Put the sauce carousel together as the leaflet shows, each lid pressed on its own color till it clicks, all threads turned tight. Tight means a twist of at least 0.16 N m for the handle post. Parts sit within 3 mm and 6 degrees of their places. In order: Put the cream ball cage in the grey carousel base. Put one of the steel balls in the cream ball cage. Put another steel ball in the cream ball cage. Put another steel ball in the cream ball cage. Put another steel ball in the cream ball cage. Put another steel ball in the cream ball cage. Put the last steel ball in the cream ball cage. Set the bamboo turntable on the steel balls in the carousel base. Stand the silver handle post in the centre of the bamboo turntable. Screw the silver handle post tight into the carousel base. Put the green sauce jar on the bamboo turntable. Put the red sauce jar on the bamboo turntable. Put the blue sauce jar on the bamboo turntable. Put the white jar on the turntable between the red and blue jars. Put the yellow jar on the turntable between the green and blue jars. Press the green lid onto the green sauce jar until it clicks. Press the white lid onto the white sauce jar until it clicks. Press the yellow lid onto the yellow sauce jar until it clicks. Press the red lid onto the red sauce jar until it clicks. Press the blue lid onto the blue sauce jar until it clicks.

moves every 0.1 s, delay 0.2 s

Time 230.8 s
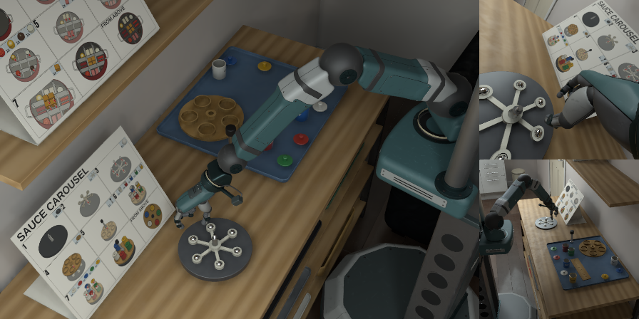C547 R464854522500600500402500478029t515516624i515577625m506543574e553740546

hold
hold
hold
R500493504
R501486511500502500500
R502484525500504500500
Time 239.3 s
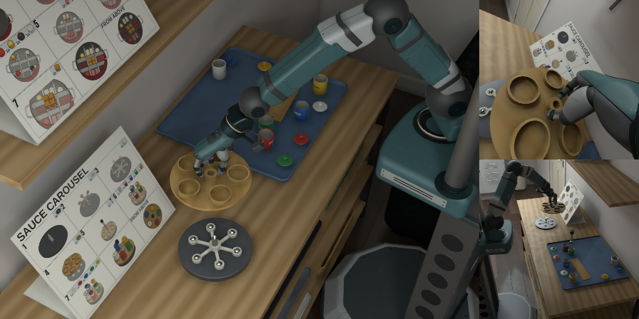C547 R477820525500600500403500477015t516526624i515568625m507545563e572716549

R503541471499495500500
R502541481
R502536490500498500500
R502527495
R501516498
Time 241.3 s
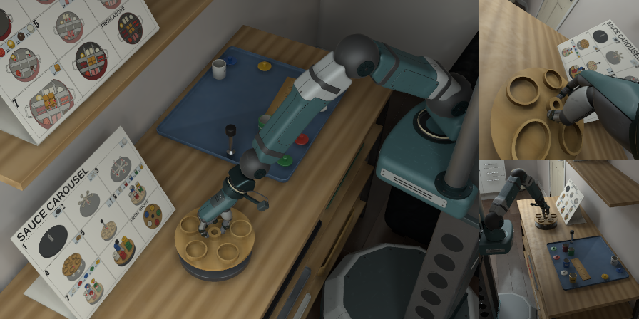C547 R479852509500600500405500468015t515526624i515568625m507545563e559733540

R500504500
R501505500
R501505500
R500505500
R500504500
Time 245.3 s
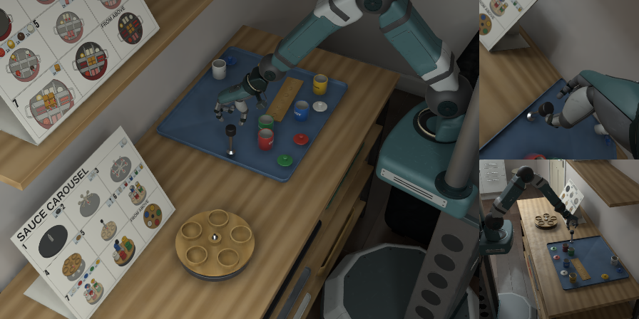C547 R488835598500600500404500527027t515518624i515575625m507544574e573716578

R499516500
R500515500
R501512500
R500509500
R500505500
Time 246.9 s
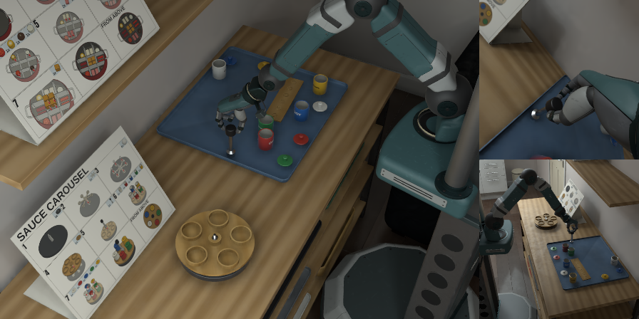C547 R488843598500600500404500527016t515525625i515568625m507544574e568720579

Rt501512497i502488497m500500497
Rt501513497m500500497
Rm500500497
Rm500500497
R500500500i501488497m500500497
Rm500500497
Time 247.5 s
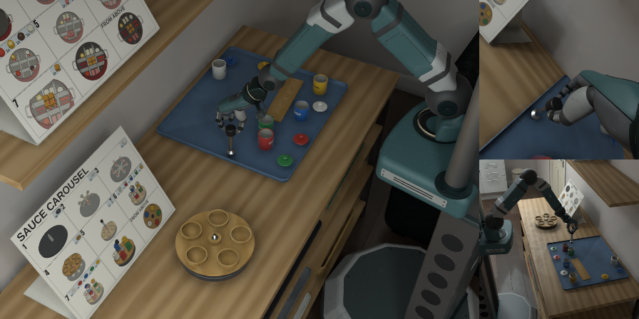C547 R488843598500600500404500527014t515526624i515567625m507544570e568720579

R500499500
R500491499m500500497
R500482496500499500500
R499473484500497500500m500500497
R497467472500494500500
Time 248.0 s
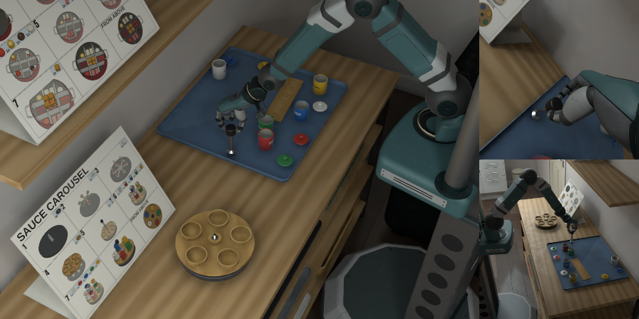C547 R488841598500600500404500527014t515526624i515567625m507544565e570718578

R495469460500492500500
R494474452500490500500
R493479448500489500500
R493482446500489500500
R494485444499489499500
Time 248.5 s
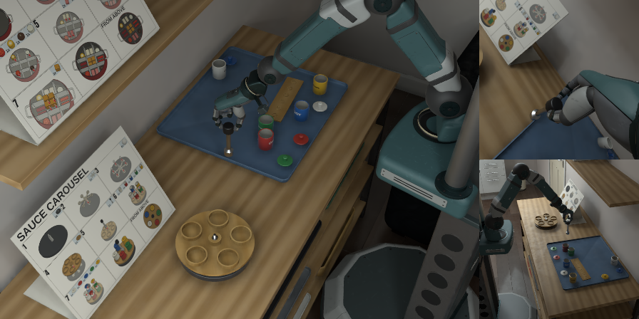C547 R486826579500600501401499514014t515526624i515567625m507544563e577711569

R493487443499489500500
R493490443499489500500
R493492442499489500500
R493493442499489500500
R494495442500489500500
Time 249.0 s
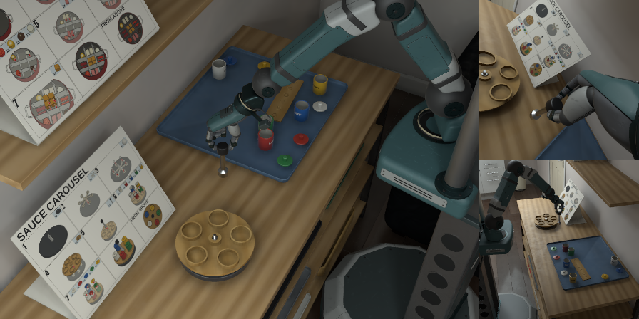C547 R483819550500600501400500494014t515526624i515567625m507544563e578710559

R494496442500490500500
R494498443499490500500
R494502446499491500500
R496506453499492500500
R497511468499495501500
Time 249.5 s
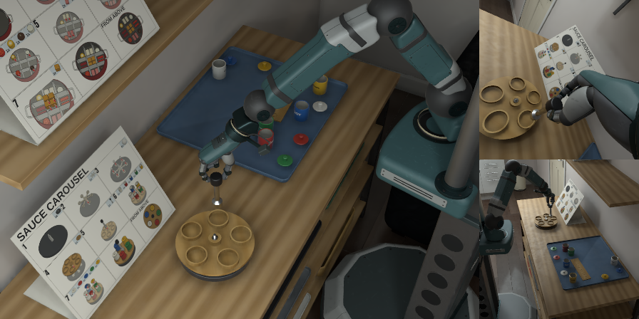C547 R479817521500600501403500475014t515526624i515567625m507544563e575714548

R499514483
R500510494500499500500
hold
hold
hold
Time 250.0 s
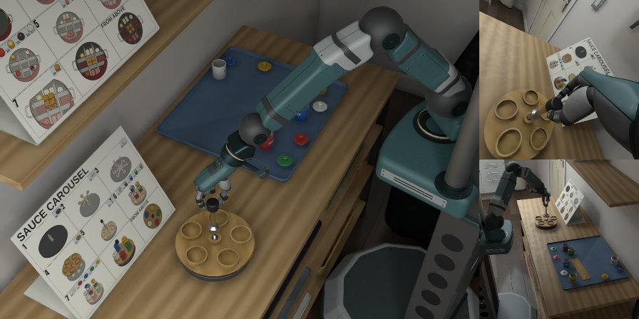C547 R478823509500600500405500468014t515526624i515567625m507544563e571718544

R501500500
R501502499
R501504499
R501505499
R501505499
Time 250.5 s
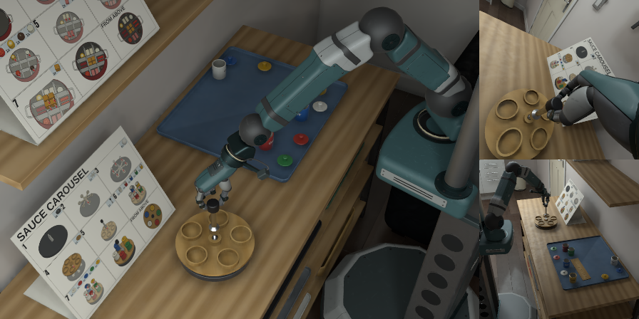C547 R478823509500600500405500468014t515526624i515567625m507544563e571718544

R500505499
R500506500
R500505500
R500505500
R500505500
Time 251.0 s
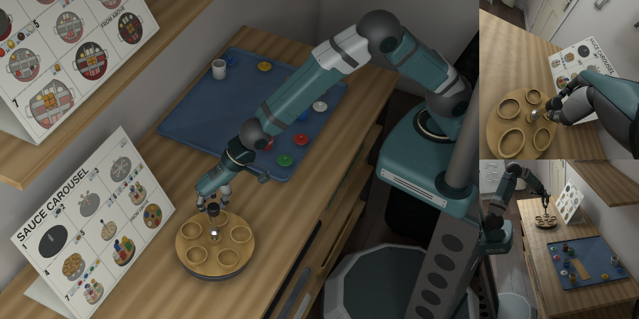C547 R478827509500600500405500468014t515526624i515567625m507544563e570719543

R500506500
hold
hold
hold
Rt501509498i502491498m500500501
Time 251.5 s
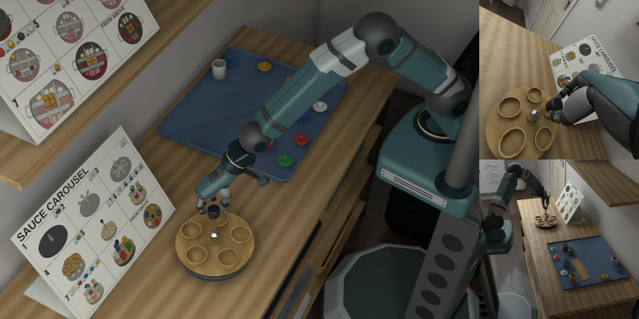C547 R478829509500600500405500468015t515526624i515566625m507544563e569720543

Rt500497500i500503500m500500502
Rt499495500i501505500m500500503
Rt494497500i506503500m500500503
Rt487502500i512499500
Rt484507500i516494500m500500502
Rt488509500i512492500
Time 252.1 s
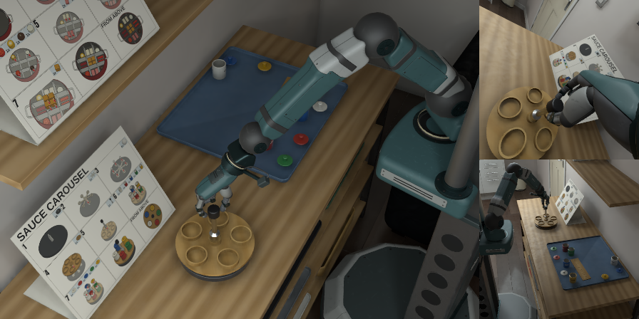C547 R478829508500600500405500468020t508522624i521570625m507544567e569720543

Rt496510500i504491499m500500502
Rt506512500i496488498
Rt511514499i492486496
R500500500t512509499i493490497
Rt512508499m500500501
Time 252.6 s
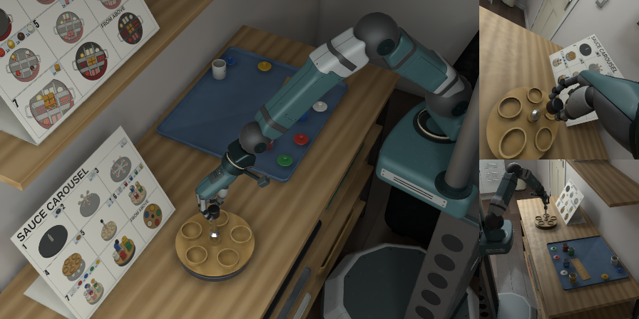C547 R478829509500600500405500468004t499533625i530559625m507544569e569720543

Rt513508499i494491497
R500500500500500500500t513510498i493491496
Rt514511497i493491495
Rt514512496i493491495
Rt514513496i494490496
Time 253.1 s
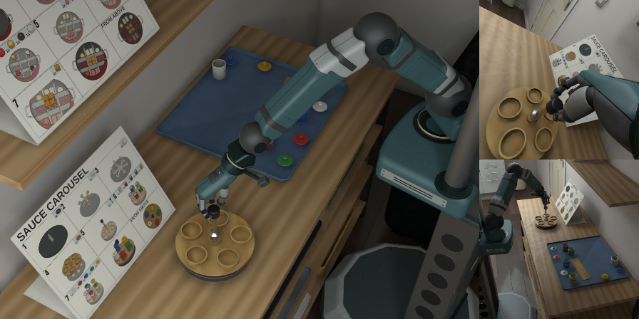C547 R478829508500600500405500468010t503528625i525562625m507544570e569720543

Rt513514496i495489496
Rt511515496i496488496
Rt505500500i496502500
Rt503497499i498504500
Rt501496499i499505500
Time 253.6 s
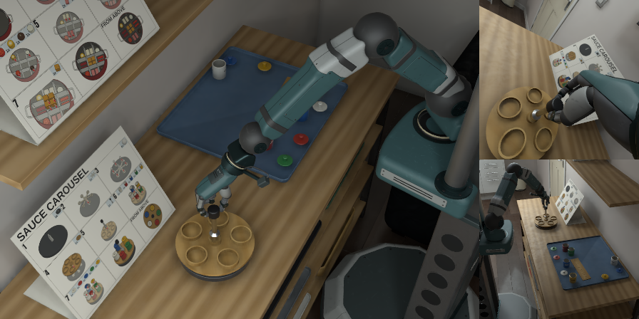C547 R478829509500600500405500468015t513525625i515566625m507544570e569720543

R500500501t497498500i504503500
Rt490501500i510500500
Rt485505500i515495500
Rt485508500i514492500
Rt492509500i507491500
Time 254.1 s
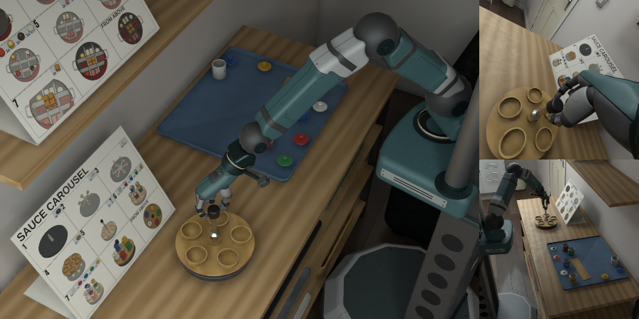C547 R478829509500600500405500468018t505523624i525569625m507544570e569720543

Rt502512500i499489499
Rt510514499i493487497
Rt511513499i492487496
Rt512508500i493491497
Rt513508499i494491496
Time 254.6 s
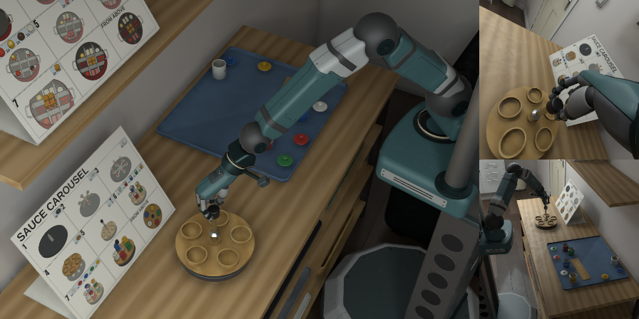C547 R478829509500600500405500468003t499533624i530559625m507544570e569720543

Ri494491496
Rt513510497i493491495
Rt514511497i493490496
Rt514512496i493489495
Rt513513496i494488496
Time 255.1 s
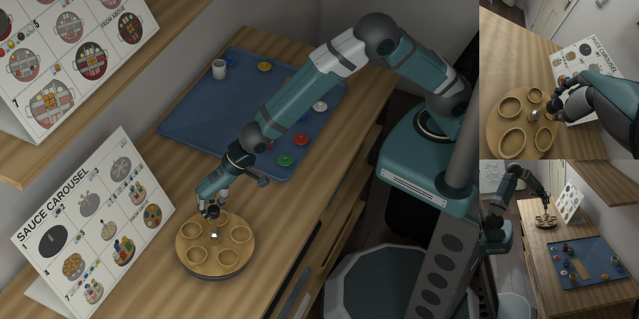C547 R478829509500600500405500468011t505528625i524564625m507544570e569720543

Rt512515496i495488496
hold
Rt503498500i498503500
Rt501496499i499505500
Rt499496499i502505500
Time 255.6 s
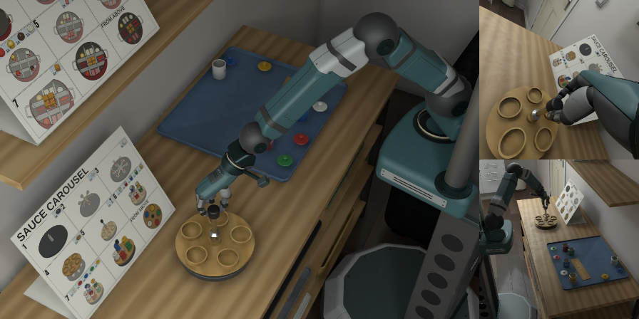C547 R478829509500600500405500468015t514525625i515567625m507544570e569720543

Rt493499500i508502500
Rt486503500i513497500
Rt484508500i515492500
Rt489509500i510491500
Rt498511500i502490499
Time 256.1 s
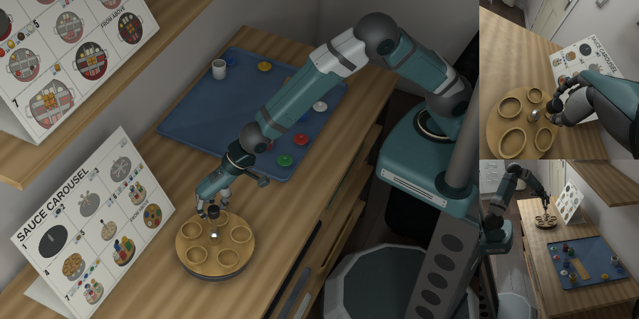C547 R478829509500600500405500468016t501525624i528567625m507544570e569720543

Rt508513499i495488497
Rt511514499i492487496
Rt512508500i493490497
Rt513508499
R500500500i494491496
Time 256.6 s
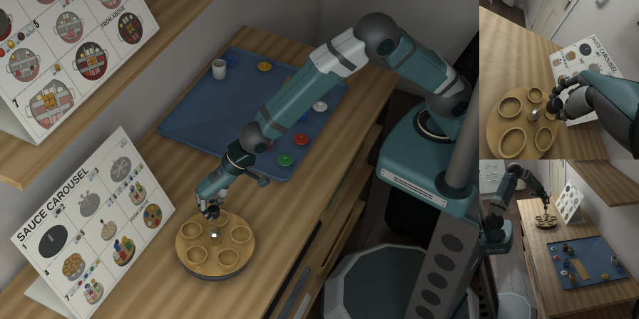C547 R478829509500600500405500468004t499533625i529560625m507544570e569720543

Rt513509498i493491496
Rt514510497i493490495
Rt514512496i493490495
Rt514513496i494489496
Rt513514496i495488496
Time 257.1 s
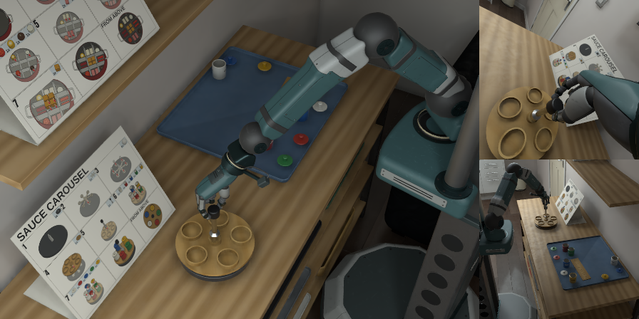C547 R478829509500600500405500468012t506527624i523564625m507544570e569721543

Ri497487496
Rt505499500i497502500
Rt503497500i499505500
Rt501496500i500505500
Rt496498500i505503500
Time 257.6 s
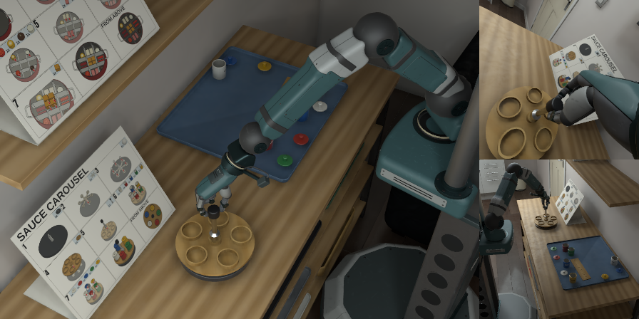C547 R478829509500600500405500468018t514524625i515568625m507544570e569720543

Rt488501500i511499500
Rt484506500i515494500
Rt486509500i513492500
Rt495510499i506491499
Rt504512499i497489498
